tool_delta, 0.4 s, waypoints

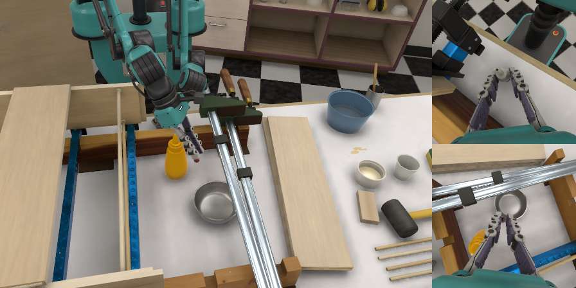R -11 708 709, 46 88 -14, -31 1 -95, 11. L -145 846 997, -45 83 31, 56 0 83, 26. Camera 892, 4 69 72, 100 -6 0

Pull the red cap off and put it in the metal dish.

R502525619499500501489 L500500500500500500492
